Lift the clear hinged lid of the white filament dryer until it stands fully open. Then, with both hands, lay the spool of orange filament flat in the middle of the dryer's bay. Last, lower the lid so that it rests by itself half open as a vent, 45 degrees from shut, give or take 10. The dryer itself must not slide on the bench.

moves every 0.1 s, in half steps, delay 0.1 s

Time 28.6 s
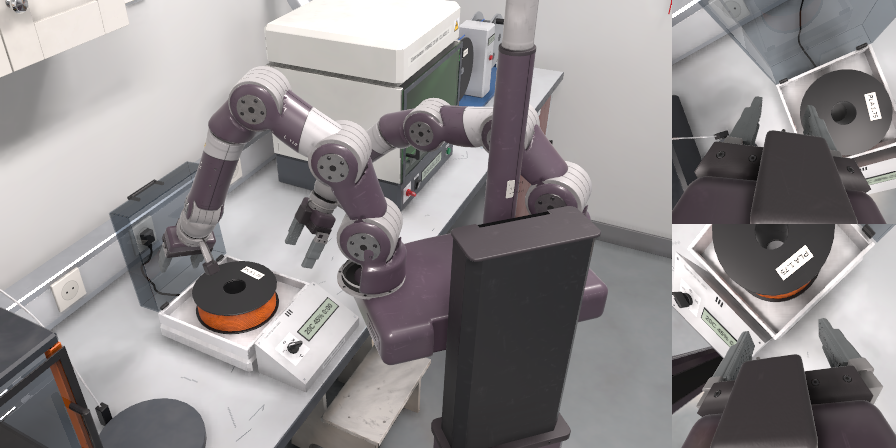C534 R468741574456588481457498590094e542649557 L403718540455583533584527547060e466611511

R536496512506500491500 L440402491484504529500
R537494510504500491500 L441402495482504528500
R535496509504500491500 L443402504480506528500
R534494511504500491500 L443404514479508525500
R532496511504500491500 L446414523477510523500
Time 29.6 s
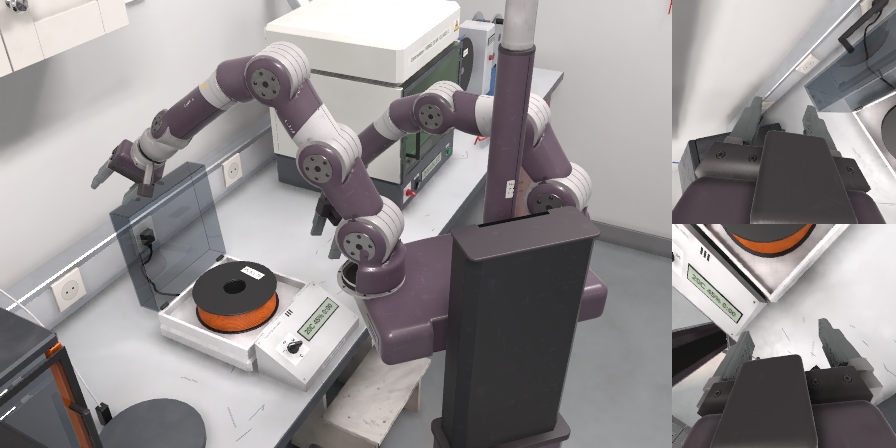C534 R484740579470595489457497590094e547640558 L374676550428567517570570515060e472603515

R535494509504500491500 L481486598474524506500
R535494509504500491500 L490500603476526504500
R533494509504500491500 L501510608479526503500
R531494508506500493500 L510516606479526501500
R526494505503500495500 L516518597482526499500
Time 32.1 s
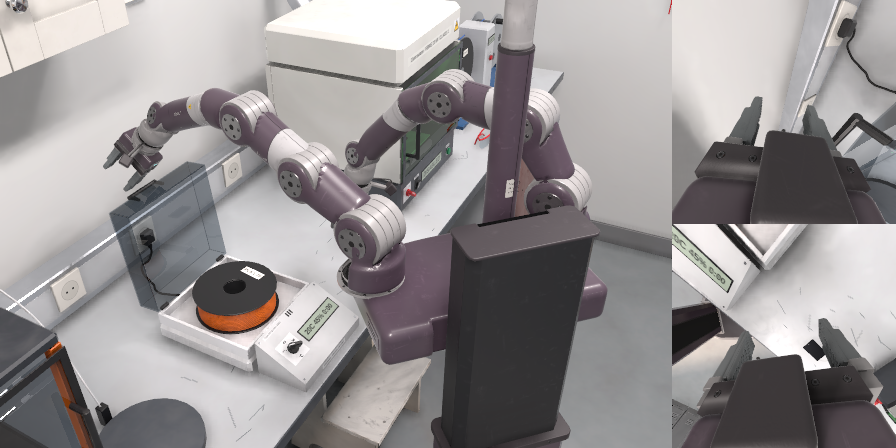C534 R496738584480598496457495590094e551635557 L360700598434573520564568463060e451642545

L519494484
L546468473500500500500
L562466467499500496500
L572470461499502489500
L580478457496504484500
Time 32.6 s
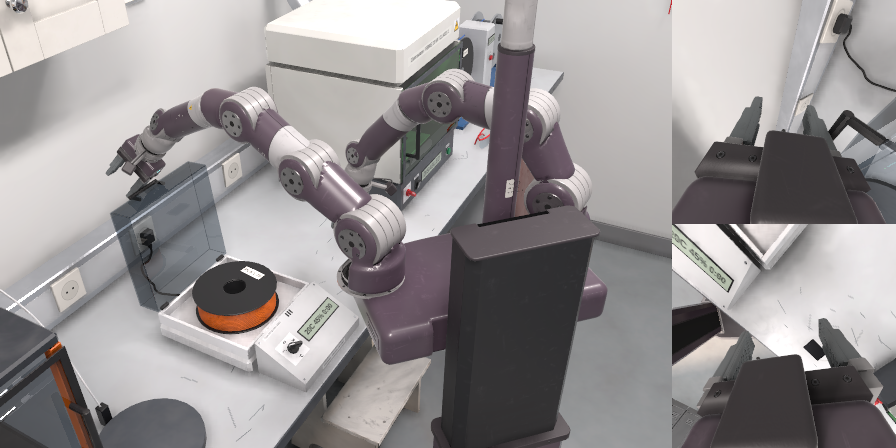C534 R496738584480598496457495590094e551635557 L365699594434573520564568463060e455632542

L586484454495504480500
L587492452495504480500
L589500451495504480500
L589508451493504480500
L587514452495502480500
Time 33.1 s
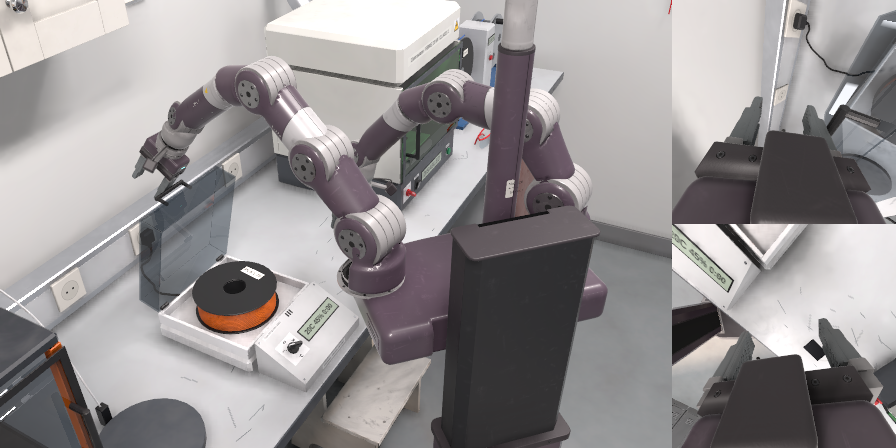C534 R496738584480598496457495590094e551635557 L386696583446582520571557459060e466615533

L584520454495502480500
L584528456495502480500
L581532457495504480500
L569530464496504482500
L553524472497502487500
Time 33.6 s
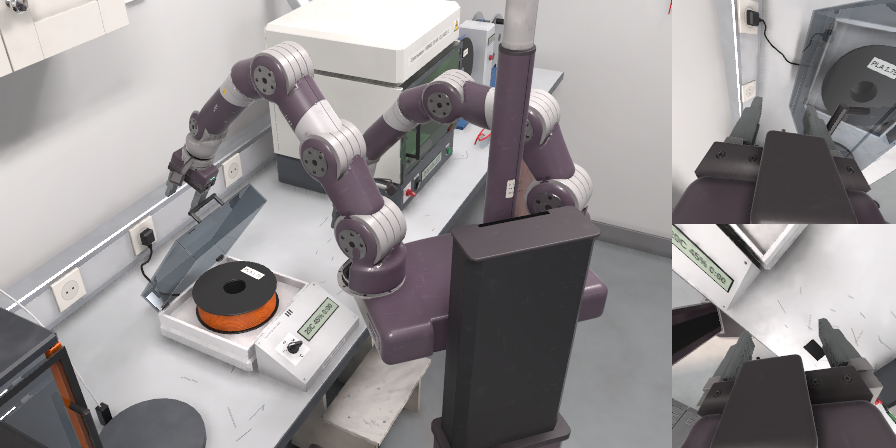C534 R496738584480598496457495590094e551635557 L407701571460590517578543455060e474607527

L531516483498500491500
L512504493
L498488501
L490474506
L488458507
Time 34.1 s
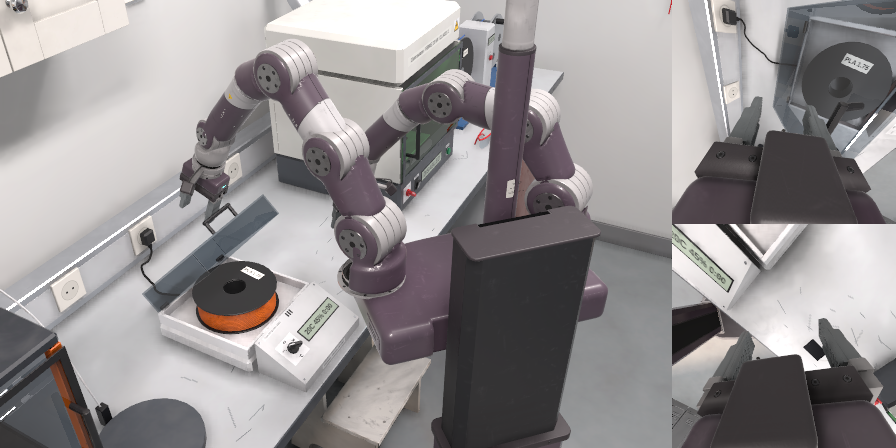C534 R496738584480598496457495590094e551635557 L413704568466593516580537454060e475606526

L490454506
L497466503
hold
hold
hold
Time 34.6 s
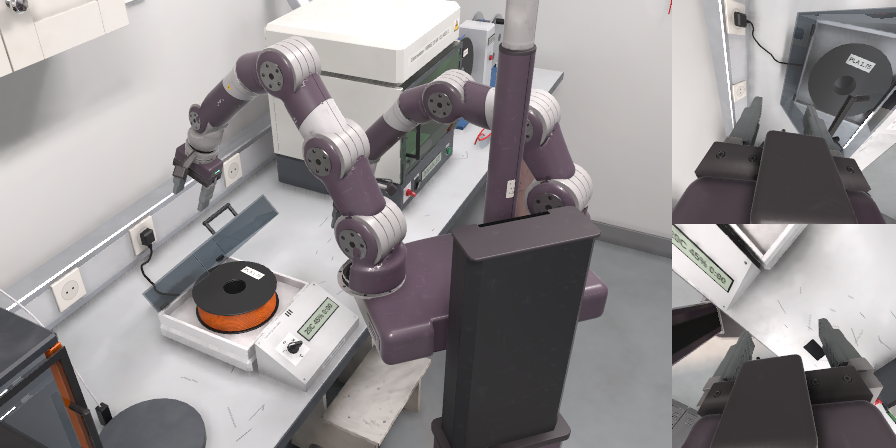C534 R496738584480598496457495590094e551635557 L411697569466593516580537454060e476604524

hold
L507472496500500500534
L515446491
L523424490
L530416487
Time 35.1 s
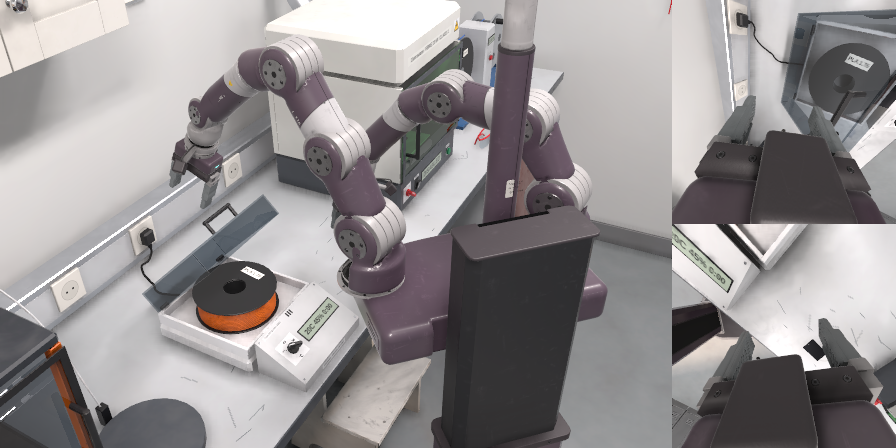C534 R496738584480598496457495590094e551635557 L411692569466593516580537454093e479602523

L538418481
L546426475
L551440472
L548454475
L531472483
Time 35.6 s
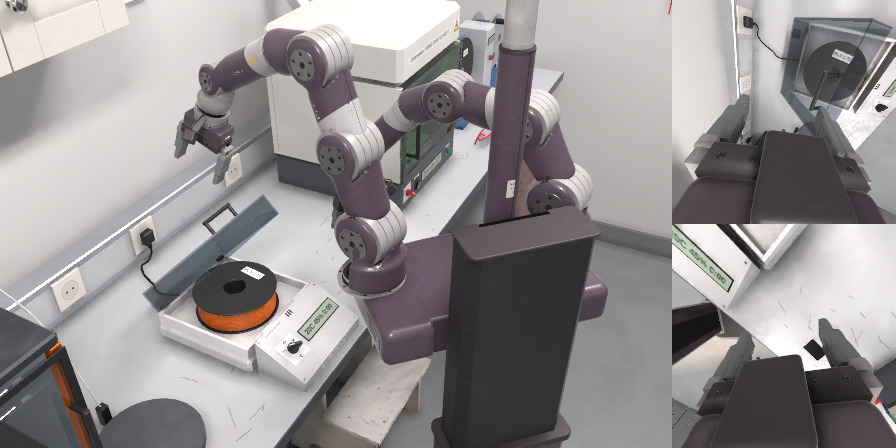C534 R496738584480598496457495590094e551635557 L422672563466593517580538454094e494595512

hold
hold
hold
hold
hold
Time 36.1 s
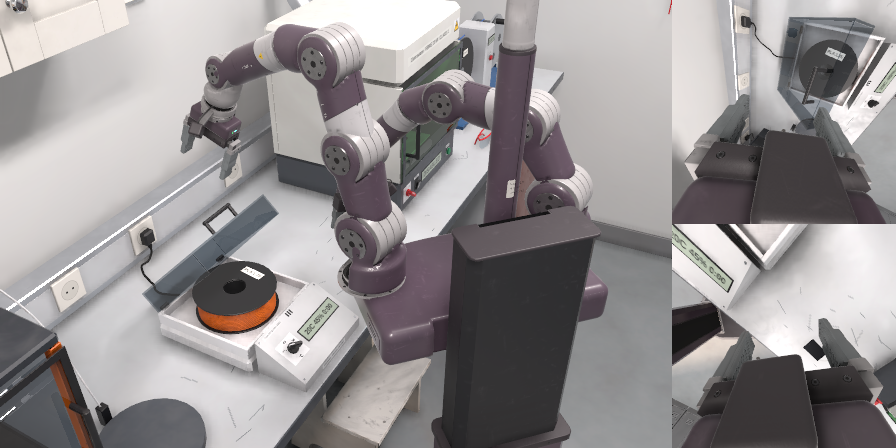C534 R496738584480598496457495590094e551635557 L424670562467593516580537454094e495595511

L507494498
hold
hold
hold
hold
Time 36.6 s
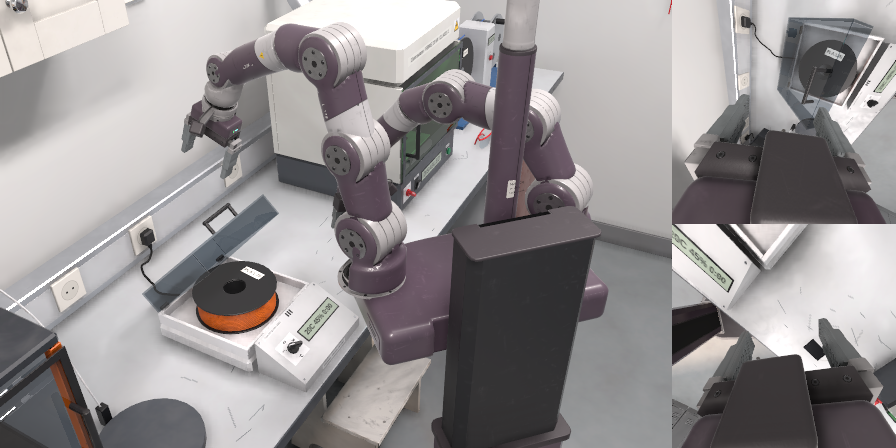C534 R496738584480598496457495590094e551635557 L425670562466593516580537454094e495595511

hold
hold
hold
hold
hold
